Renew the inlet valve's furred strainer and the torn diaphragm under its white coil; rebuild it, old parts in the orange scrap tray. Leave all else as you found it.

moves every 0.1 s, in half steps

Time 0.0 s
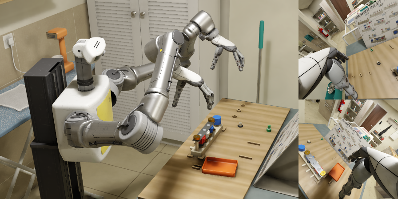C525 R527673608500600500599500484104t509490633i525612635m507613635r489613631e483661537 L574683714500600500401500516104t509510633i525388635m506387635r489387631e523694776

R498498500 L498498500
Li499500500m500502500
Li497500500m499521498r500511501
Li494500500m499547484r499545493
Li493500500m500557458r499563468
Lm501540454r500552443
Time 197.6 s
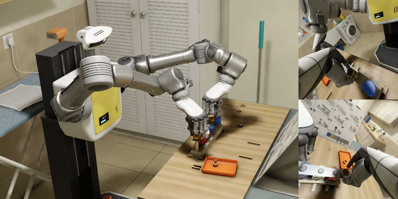C525 R533713622502600498555497417017t515527634i516574636m507547580r489543571e447634591 L551713658497600497587504549016t515472634i517427636m507453579r489457571e555677754

R497500503497584499500e569480577 L495502498503586501500e492512397
R495500502498562501500 L495500498503562501500
R495500502498540501500 L494498501503540501500
R497500503498520501500t500501500 L496498502503520501500e495498467
R499500503500508500500
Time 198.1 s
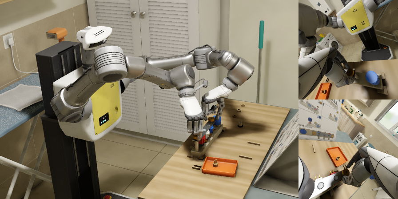C525 R532714623501600496519496402017t515527634i516574636m507547580r489543571e458631603 L551714657495600499599505511016t515472634i517427636m507453580r489457571e553678738

L498498501502502499500
hold
Ri500499500 Li500501500
Rt501503500i500495500 Lt501496500i500504500
R498498501500498500500t501504500i500494500 L496498502500498500500i500505500
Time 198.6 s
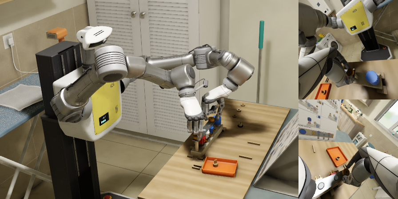C525 R532714623501600496518496402014t515528634i516571636m507547580r489543571e458631603 L551714657496600500599504510013t515470634i517429636m507453580r489457571e553678737

R498498501500496500500t500499500i500494500 L496498502500496500500t501496500i500505500
R498498501500494500500t500499500i501494500 L498498501500494500500t500501500i500506500
R497500499500492500500i501494500 L497498499500492500500t500496499i500504499
R498500501500490500500t501506499i501495498 L498498501500488500500t501491498i501509497m500500498r500500498
R496500502500482500500t501511498i501491497m500500497r500500497 L498500501500482500500t501487497i502511496m500500496r500500497
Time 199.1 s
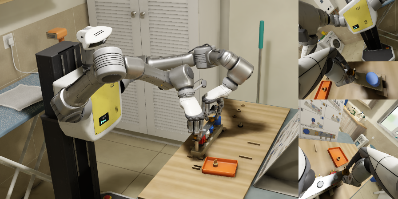C525 R532714622501600496525496403012t515529634i517566636m507547580r489543571e457631602 L550714657496600500598504518011t515469634i516432635m507453579r489457570e554678739

R497498503500472500500t502516496i502487495 L498498501499472498500t501492498i501506498r500500497
R498498501500458500500t501514496i502486495m500500496r500500497 L496498502499458498500t501493498m500500497r500500497
R498498501500444500500t501514496i502485495m500500497r500500497 L497498503500444500500t501491498i501507498m500500497r500500497e504490559
R498498501501430497500t501513497m500500497r500500497e448522442 L499498503498430501500t501490498i501509498m500500497r500500497
R498498501501420497500t501514497m500500497r500500497 L498496501498420501500t501489497i501510497m500500497r500499497
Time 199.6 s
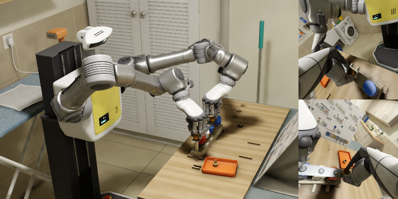C525 R533714623502600497561496421010t515530634i517566635m507547575r489544566e449634592 L551714657497600499584503555009t516468634i517433635m507453574r489456566e554675752

R498498501502416499500t501514497m500500497r500501497 L498496501498416501500t501488497i502512497m500500497r500499497
R498498501502414499500t501514496m500500497r500501497e439538435 L498498501497414499500t501487496i502512496m500500497r500499497e485460574
R497498499502414499500t500513496m500500497r500501497 L498498501497414499500t501487496m500500497r500499497
R496498500502414499500t500513496m500500497 L496496502497414499500t501487496m500499497
R497498499502414499500t500513497m500500497r500501498 L498496501497414499500t501487496r500499499
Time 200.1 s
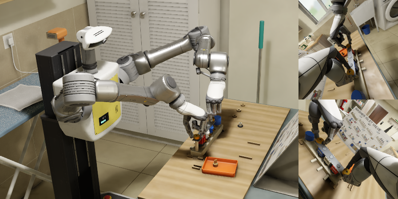C525 R533714623503600499600497492009t515531634i517566635m507548570r489545562e434642578 L551714657499600498516503599009t516468634i518433635m507452569r489455561e551665770

R498498501502414499500t500512497i502486495m500501497e472514482 L496496502497414499500t501487496r500499499
R497498499502414499500t500513497r500502499e486520484 L496496502497414499500t501487496
R499498498502416499500t500512497e506542478 L496496502497414499500t501487496
R499498498503416501500t500512497 L497496499499414498500t501487496
R498498501503414501500t500512497i503485495 L497496499499414498500t501487497
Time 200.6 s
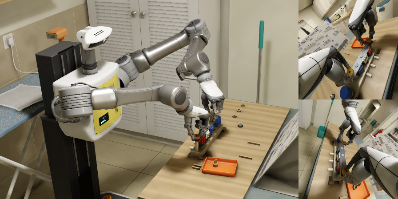C525 R533714623503600501583497556010t516532634i517567635m507549567r489547560e431650573 L551714658501600497450503587009t516468633i517433635m507452568r489454560e547656770

R496498502503412501500t500512497 L497496499499414498500t501487497
R496498502503412501500t500512497i503484495 L497496499501414497500t501487496e493470424
R496498502503414501500t500511497i502485496 L497496499501414497500t501487496
R496498502501414502500t499511497e583548520 L497496499501414497500t501486496
R496498502502414504500t499511497i502484495 L497496499502414499500t501487496
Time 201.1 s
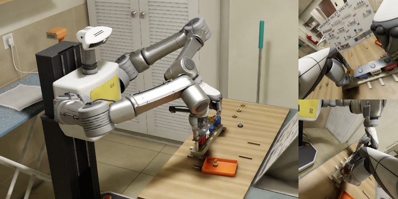C525 R533714623502600503514496599009t516532634i517567636m507549567r489547560e446665572 L551714658503600498402503521010t516468634i517433635m507452568r489454560e546650753

R496498502502412504500t499511497e591530543 L497496499504414498500t501486496e476472401
R496498502499422503500t499511497i502483494 L497496497504422498500
R496498502498434501500t499511497i502484495 L497496499503432497500
R496498502499452503500t499511497 L496496500502450499500e480490445
R496498502499468503500t499511497 L497496499502468499500e481486462
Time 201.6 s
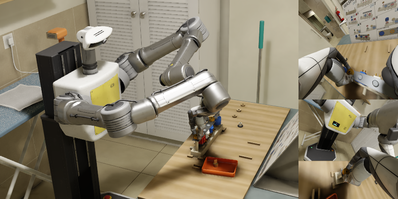C525 R532714623498600504457495590009t516532634i516567636m507549567r489547560e463670581 L551714658503600501407503464009t516468634i517433635m507452568r489454560e540645735

R496498502498484501500t499511497i503484494 L497496499502484499500
R496498500498494501500t499512497
R497498499t499512497
Rt499513496 L497496499
Rt499511497i502487496 Lt502488497i501510497
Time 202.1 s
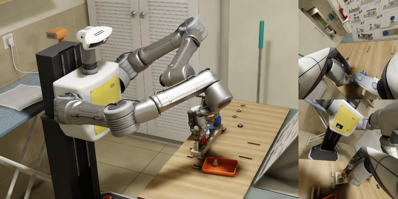C525 R532714624498600504453496588010t515531634i517566635m507549567r489547560e465671582 L551714658503600502408504460009t516468634i517433635m507452568r489454560e539643732

R497498499500504500500t500505499i501494499 L497496499500502500500t500495499i500505499
R497496499500510500500t500499500i499500500 L497496499500508500500t500501500i501500500
R497496499499528498500i500500499 L498496501500526500500i501500500
R498496501499552498500t500499500i500500499e458484473 L498496501500550500500t500501500i500500499
R496496502500580500500t500499500 L496496502500578500500t500501500e523514573
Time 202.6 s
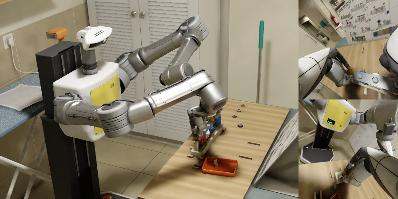C525 R532714623499600503476496597013t515530634i517569635m507549567r489547560e461669579 L551713657504600501401504485012t515469634i517430635m507452568r489454560e540644737

R498494501500602500500t500498500i500501500 L497496503498600501500t500502500i500499500
R498494501499612498500t499496500i500502500 L497496503498610501500e530536613
R501494502501616497500t499497500 L500498504498614501500
R499496503503610497500t500499500e412436488 L500498504498608501500i500498500m500501504r500501504
R498496501502602495500t500501500 L502498504496600502500t500501500i499498500m500501506r500501506
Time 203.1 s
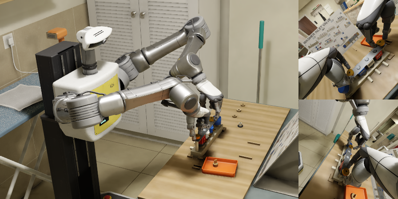C525 R533713623501600502566498576017t515527634i516572635m507549567r489547560e438657571 L550713657503600499430503571015t515471634i517429635m507452570r489455562e546651763

R499496503500594496500i500501500m500499502r500499502e449418522 L501498502496592502500i499498500m500500506r500501506e504528564
R497496503500586496500i500502500m500499506r500498505e466420532 L501498502496586502500m500500507r500501506
R495496504501582497500m500499506r500499506 L501496502496584502500m499500506r500501505
R495498504501584497500m500500507r500499506e500476515 L501498502498584501500i500499500m499501504r500501504
R497500503501590497500r500499505 L502500499499588503500m500500502e527566488
